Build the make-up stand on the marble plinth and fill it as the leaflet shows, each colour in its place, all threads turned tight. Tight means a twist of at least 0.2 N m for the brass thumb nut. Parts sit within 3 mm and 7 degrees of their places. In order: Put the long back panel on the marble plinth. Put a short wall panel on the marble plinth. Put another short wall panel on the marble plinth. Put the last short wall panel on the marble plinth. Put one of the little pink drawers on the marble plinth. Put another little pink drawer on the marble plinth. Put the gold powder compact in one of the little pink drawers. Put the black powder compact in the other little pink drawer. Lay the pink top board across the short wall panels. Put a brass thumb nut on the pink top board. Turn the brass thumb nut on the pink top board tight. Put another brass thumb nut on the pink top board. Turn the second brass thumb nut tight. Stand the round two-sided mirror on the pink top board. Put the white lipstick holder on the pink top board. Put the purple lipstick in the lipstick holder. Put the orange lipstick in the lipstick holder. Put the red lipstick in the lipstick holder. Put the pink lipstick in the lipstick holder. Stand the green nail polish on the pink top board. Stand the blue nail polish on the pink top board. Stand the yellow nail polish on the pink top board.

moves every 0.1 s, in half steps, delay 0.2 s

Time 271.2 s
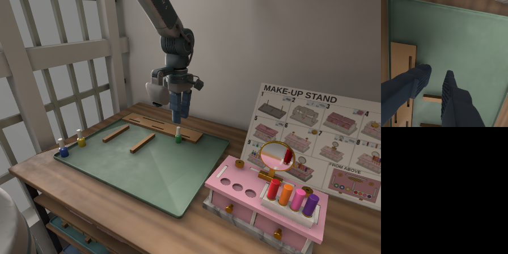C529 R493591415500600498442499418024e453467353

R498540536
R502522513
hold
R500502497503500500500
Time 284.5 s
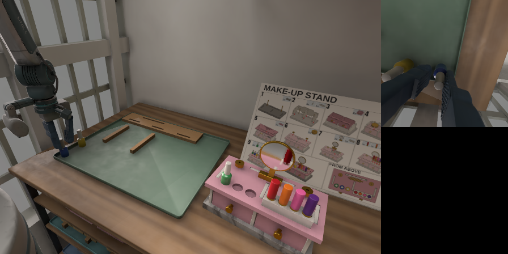C529 R393613402500600500442500418023e398463361

hold
hold
hold
hold
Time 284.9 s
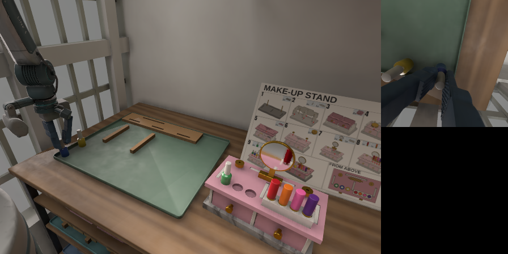C529 R392613402500600500442500418013e398463361

hold
R500490497
R503476498
R509446499
R519424496
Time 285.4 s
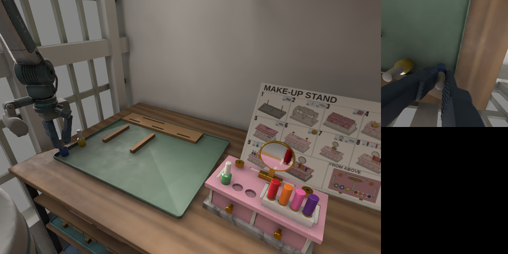C529 R392612402500600500442500418013e398463360

R545410495
R572416491
R601432488
R618448484
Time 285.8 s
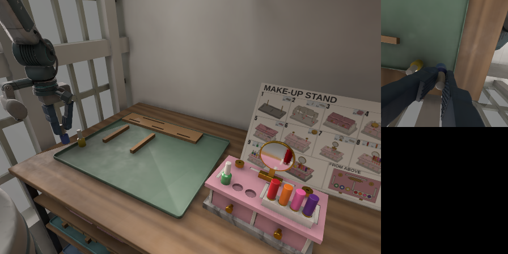C529 R399596402500600500443500418013e402453352

R629462479
R630468478
R630472470
R629472469499498498500
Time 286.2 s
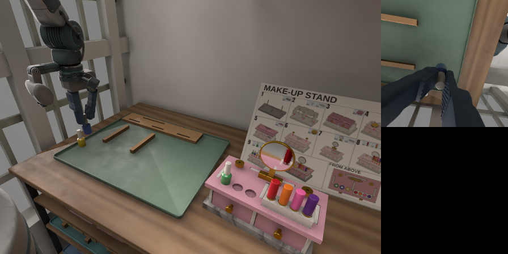C529 R422586399499600500442499418013e415445343

R629474464
R628474460
R628476457
R627476455
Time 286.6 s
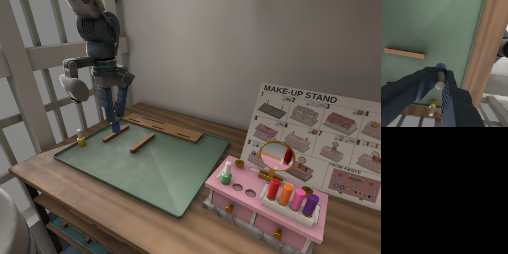C529 R448580392498600500443499418013e427442336

R625476453
R622476448
R621476444
R620476442
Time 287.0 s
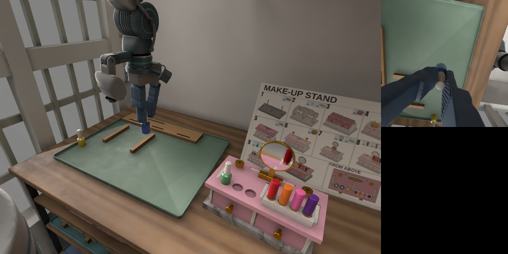C529 R470575384498600500443499418013e438441329

R621478439496500498500
R619480436
R616480433
R614480430499498498500
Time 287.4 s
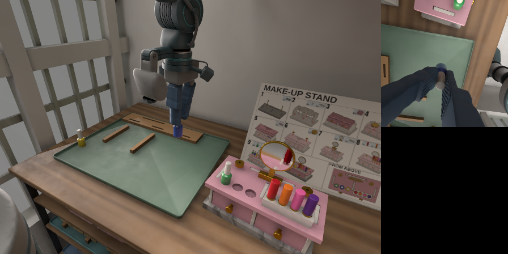C529 R498569371498600499443498418013e447441322

R611486425
R607496423
R593520431
R572550442
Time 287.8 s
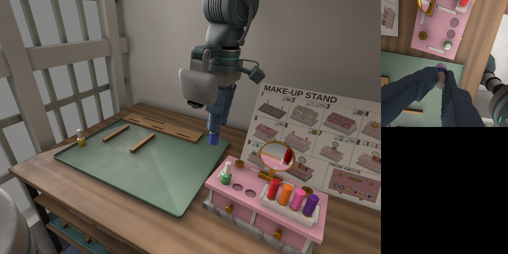C529 R520566357498600499444498417013e457443316

R545584463
R521602481
R506590494
R499564498
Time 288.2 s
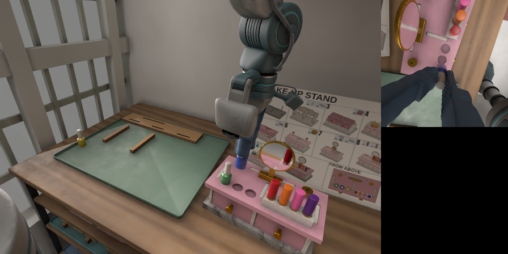C529 R534577346498600499444498417013e469450314

R497532499
hold
hold
hold
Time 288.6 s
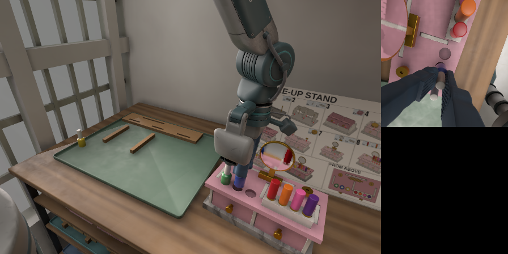C529 R534588346499600498444498417013e475456316

hold
hold
R496500501
hold
R496500501
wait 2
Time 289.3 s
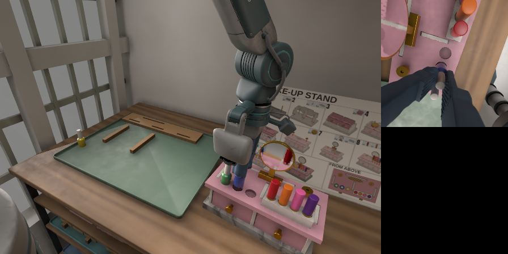C529 R534588346499600498444498417013e475456317

R497504499498500501500
R498508501
R498512501496500501500
R497512499
R497512499
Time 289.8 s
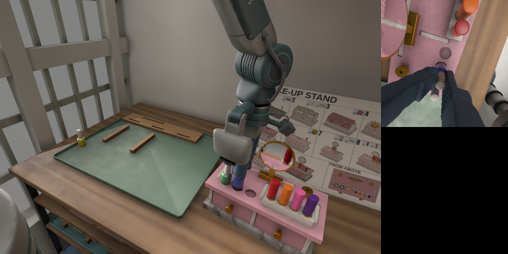C529 R534589346498600497444497417013e475457317

R497512499
R499512498
R499512498
hold
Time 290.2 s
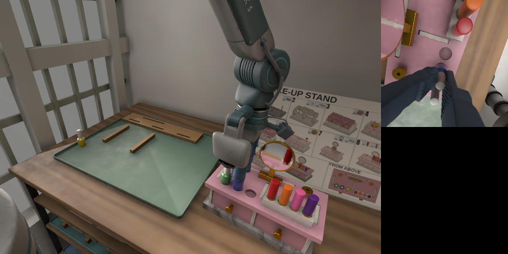C529 R534591347498600496444496417013e476458318

R497504499
hold
hold
R497502499498500501511
hold
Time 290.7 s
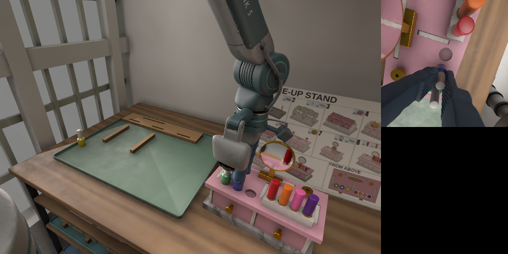C529 R534592346498600496444496417013e477459319

hold
hold
R497498499
R496492498
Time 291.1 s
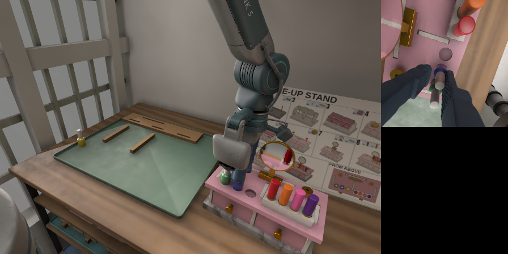C529 R534593347498600495444495417024e477459319

R496482498
R486462497
R474444501
R441442508502500499500
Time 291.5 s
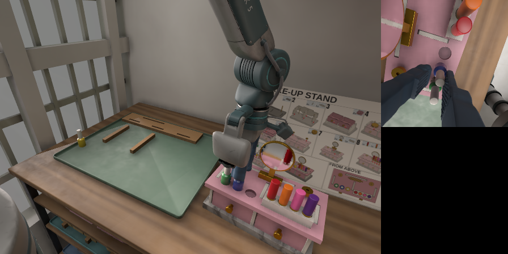C529 R533591346498600495444495417024e476458318

R408454518
R382470529
R370484536
R366496544500502500500
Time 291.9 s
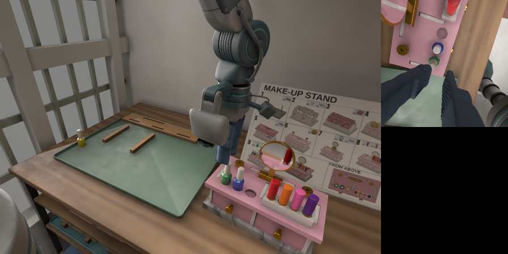C529 R523580348498600496444496417024e466449316

R368500550
R368504555503500501500
R372506561
R374508564
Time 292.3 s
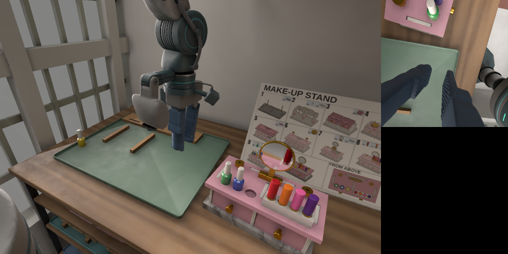C529 R494578358500600496443497418024e451441319

R376510567
R377512571
R378512573504502502500
R379514575
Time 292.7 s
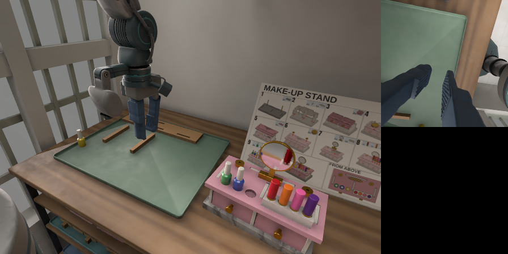C529 R469579372500600497443497418024e439439325

R381516577
R382518579
R385520580
R384522578504500502500
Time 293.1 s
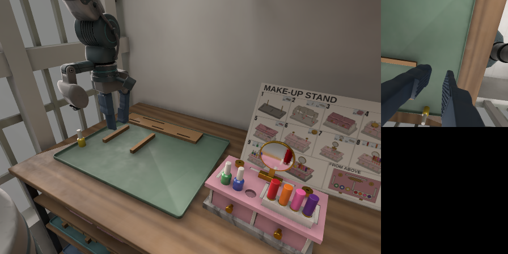C529 R448582385501600498443498418024e428441333

R384526578
R385532577
R390540576
R399554568
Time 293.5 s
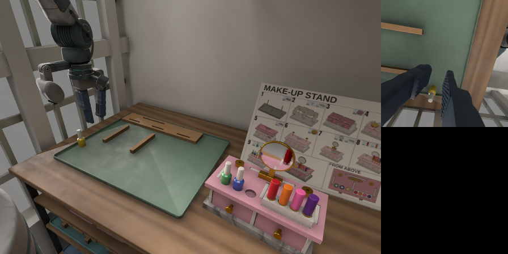C529 R422586403501600498443499418024e417446344

R411564557503500501500
R437562539
R463548523
R487528509
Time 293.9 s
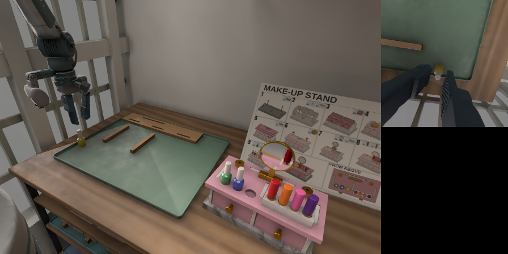C529 R405595415501600498442499418024e407457356

R497512502
hold
hold
hold
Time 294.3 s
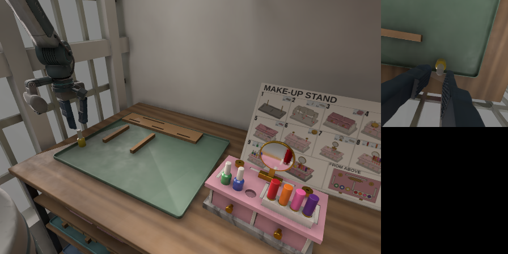C529 R400602418501600499443500418024e404462361

hold
R502500496
hold
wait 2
R501506497
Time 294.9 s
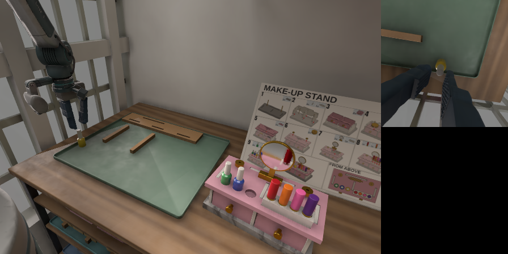C529 R400602418501600499443500418024e404462360

R501514497
R502526499
R502534499
R502538499
R502538499
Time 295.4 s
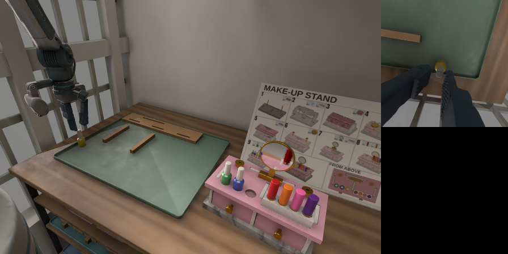C529 R400604418501600499443500418024e404463362

R502530499
R502522499
hold
R501504497
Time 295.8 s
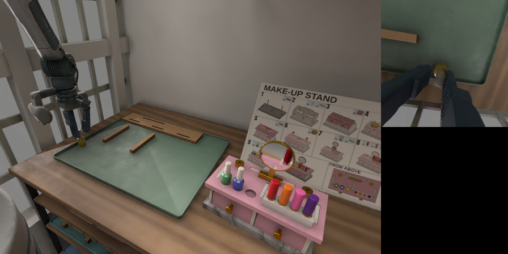C529 R401612418501600499443500418024e404468366

hold
R501500497501500502476
hold
hold
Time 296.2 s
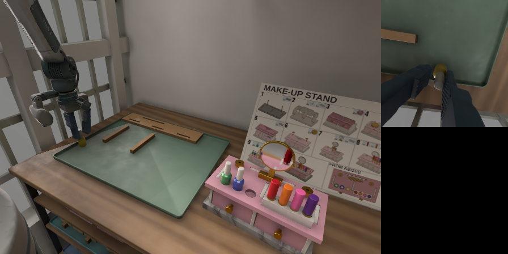C529 R401613418501600499443500418024e404469366

hold
hold
hold
hold
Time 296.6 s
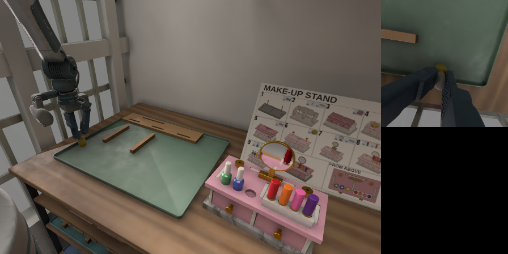C529 R401613418500600500443500418013e404469366

hold
R501490497
R501476497
R501446497
R503418493
R513402476
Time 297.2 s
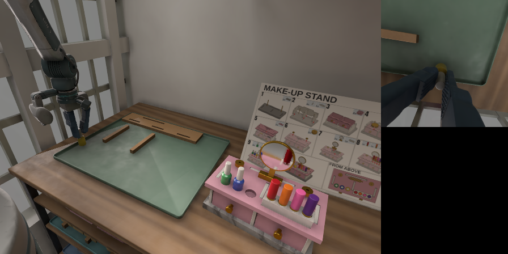C529 R401611418500600500443500418013e404467365

R526404457
R548426433
R569450413
R585470402497500499500
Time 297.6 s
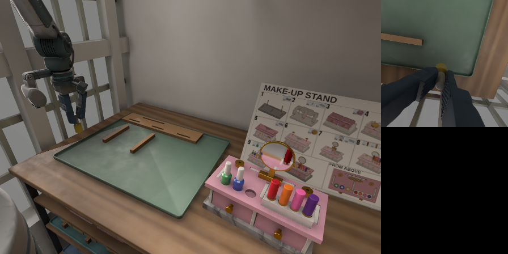C529 R403593414500600500443500418013e406454354

R593476402
R598480406
R603480409
R606480414
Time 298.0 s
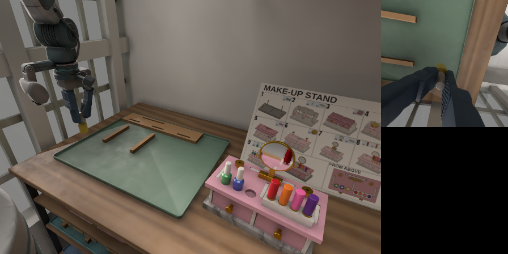C529 R416585399499600500443500418013e414443340

R608480418
R612480423
R614478426
R618478431
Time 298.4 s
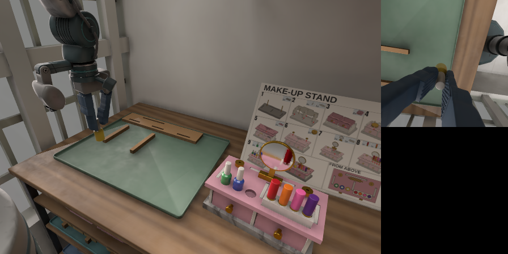C529 R439580379499600500443499418013e424437328

R620478434496498498500
R623480439
R623480443
R624480445
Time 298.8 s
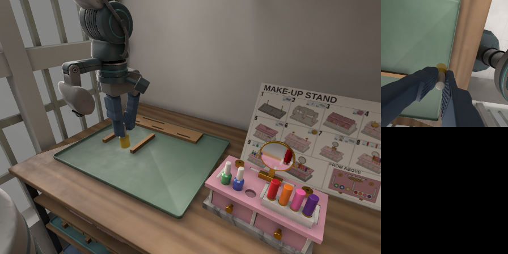C529 R463575365498600500443499418013e433434318

R627480448
R628480454
R629480459
R631482462
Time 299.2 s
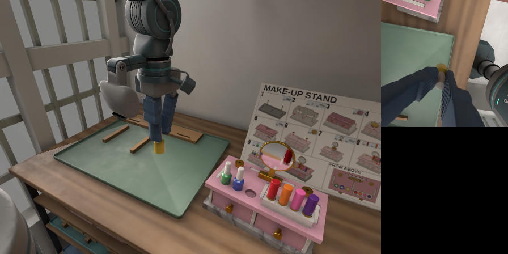C529 R487571354498600499443498418013e442435312

R632484464
R633488468
R631496472499500498500
R616520479
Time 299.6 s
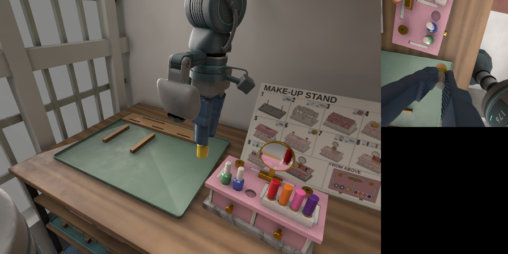C529 R513567346498600499443498418013e454439310

R596548485
R564582491
R533602495
R511592498
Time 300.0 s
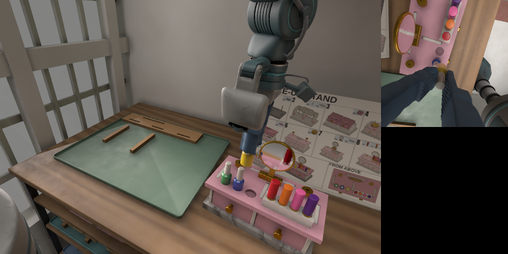C529 R537570342498600498443497418013e469448311

R502562499
R500530500499498498500
R497512499
hold
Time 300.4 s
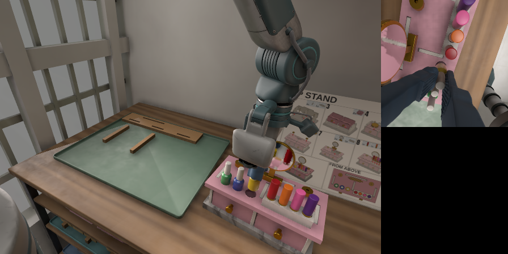C529 R541586341498600498443498418013e478458314

hold
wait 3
R496502501
hold
hold
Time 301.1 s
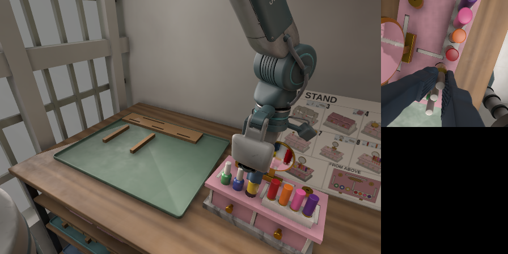C529 R541588341499600498444497417013e479458314

R497500499
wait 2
R497502499
R497506499499500503500
R497510499
R499514498499502503500
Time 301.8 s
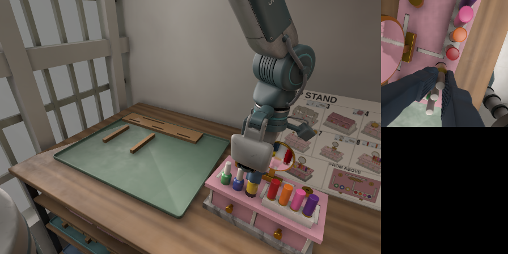C529 R541588341498600498444497417013e478458314

R497514499501502502500
R497512499501500502500
R497510499
R497512499
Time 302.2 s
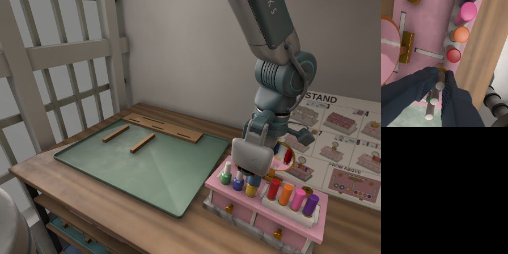C529 R541591342496600498444496418013e480460315

hold
hold
hold
R497502499500500500511
